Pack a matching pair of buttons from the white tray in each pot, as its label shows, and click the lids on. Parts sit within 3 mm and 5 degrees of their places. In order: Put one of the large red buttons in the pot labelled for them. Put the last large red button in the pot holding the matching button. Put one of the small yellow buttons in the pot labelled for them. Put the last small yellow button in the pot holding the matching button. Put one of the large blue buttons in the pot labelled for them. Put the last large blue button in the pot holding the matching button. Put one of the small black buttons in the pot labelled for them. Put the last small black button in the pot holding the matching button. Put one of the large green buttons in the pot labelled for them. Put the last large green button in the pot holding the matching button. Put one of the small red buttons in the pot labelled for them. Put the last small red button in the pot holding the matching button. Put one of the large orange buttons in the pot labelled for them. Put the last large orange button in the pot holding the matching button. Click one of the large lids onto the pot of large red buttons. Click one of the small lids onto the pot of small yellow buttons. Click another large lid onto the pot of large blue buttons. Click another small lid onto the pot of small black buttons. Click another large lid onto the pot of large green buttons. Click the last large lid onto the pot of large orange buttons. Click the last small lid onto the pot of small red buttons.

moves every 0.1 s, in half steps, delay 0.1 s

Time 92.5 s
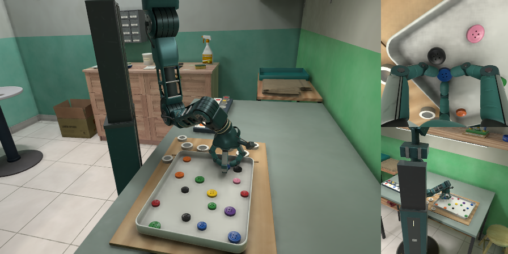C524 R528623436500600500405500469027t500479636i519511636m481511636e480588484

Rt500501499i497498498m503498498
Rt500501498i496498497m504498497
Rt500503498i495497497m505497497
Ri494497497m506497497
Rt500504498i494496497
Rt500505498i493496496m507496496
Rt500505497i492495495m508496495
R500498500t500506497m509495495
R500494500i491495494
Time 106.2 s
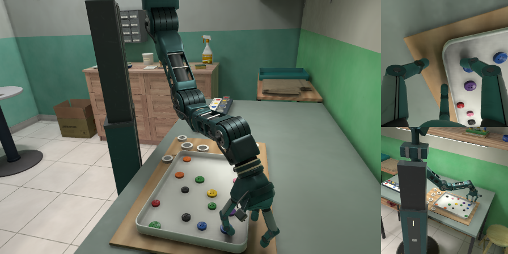C524 R533618362500600499445501584072t500456653i539522652m462522652e498564438

hold
hold
R498492501t500503496i497498496m502499496
R492484502t500507491i492496489m507496489
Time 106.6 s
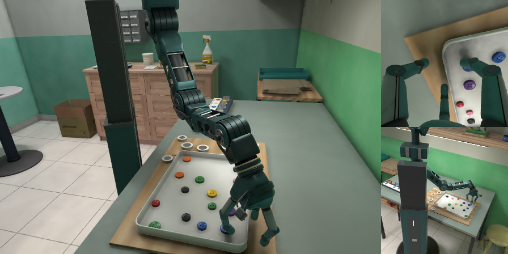C524 R533617362500600500445500584071t500456652i538522652m462522652e498564438

R471484507500502500500t500511486i490494485m510494485
R452490513500504500500t500511488i491495488m510494488
R446494515500506500500t500510493i491495494m509495494
R452500515500506500500t500506497i497498498m503498498
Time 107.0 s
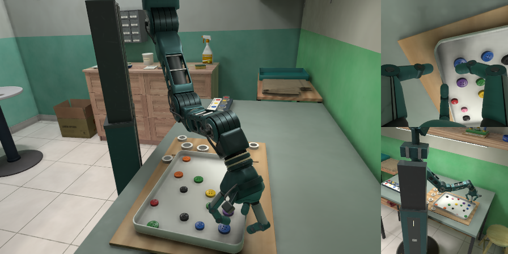C524 R526615364500600500447501585046t500468638i527516637m473515638e495567440

R468504510501506502500i496498499m504498499
R481504506t500502499
R492502500t500493504i497498499m503498499
Rt500502500i499499500m501499500
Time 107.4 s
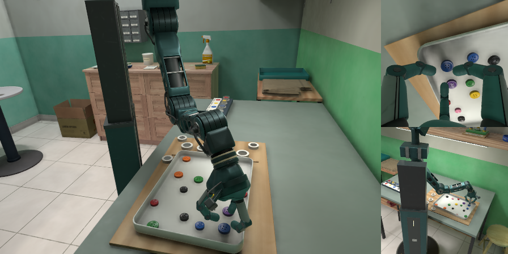C524 R520615366500600500450500587036t500473637i523513636m477513636e491570443

hold
hold
hold
hold
hold
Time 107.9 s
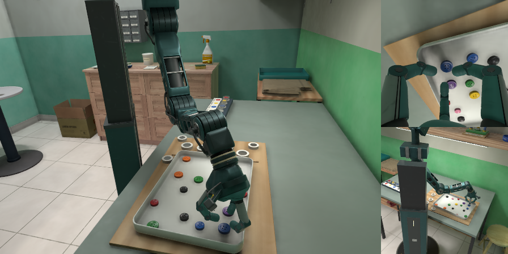C524 R520615366500600500450500587034t500475637i522513636m478513636e491570443

R496508501
R492516502
R491526505
R493534504
R497530503
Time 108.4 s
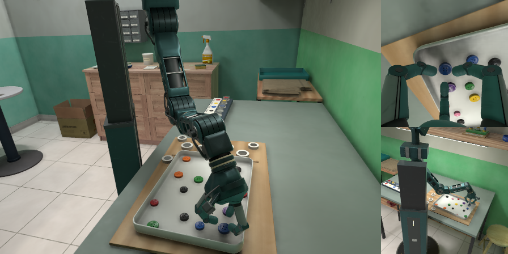C524 R519619366500600500450500587034t500475637i522513636m478513636e490571444

R500518500
R500508500
hold
hold
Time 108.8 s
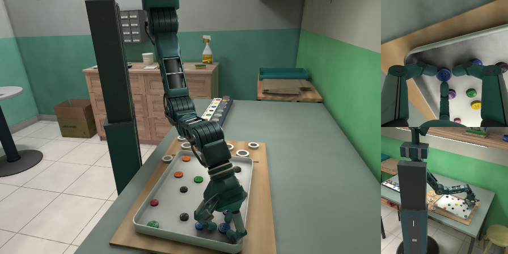C524 R518623366500600500450500587034t500475637i522513636m478513636e490572445

hold
Rt500504500i496498500m504498500
R500498500
Rt500504500i496498500m504498500
Rt500504500i496498500m504498500
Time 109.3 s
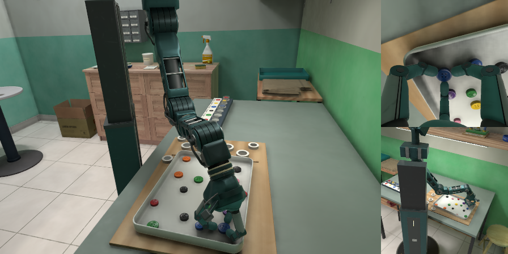C524 R518623366500600500450500587028t500478637i520511636m480511636e490572445

Rt500499500i499500500m501500500
Rt500501498i497498498m503498498
Ri495497497m504497497
Rt500504498m505497497
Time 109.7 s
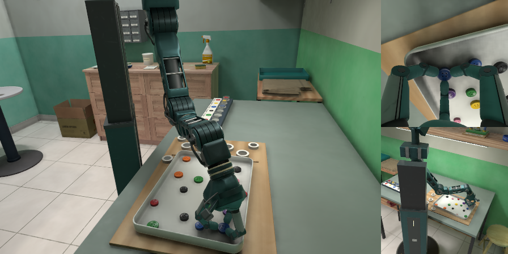C524 R518623366500600500450500587025t500478636i518510636m482510636e490572445

Ri494497497m506497497
Ri494496496
Rt500505498i493496496m507496496
Rt500506497i492495495m508495495
hold
R500500500i491494494m509495494
R500496500
R500490500
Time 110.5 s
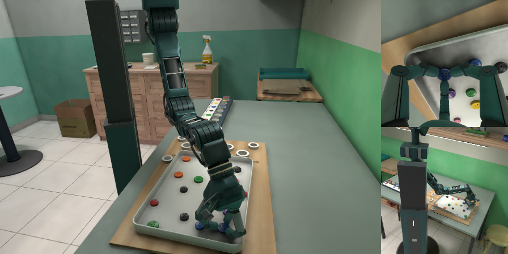C524 R518623366500600500450500587025t500479636i518510636m482510636e490572445

R500480500
R501462504500496500500
R502442508502488499500
R506438532502480499500
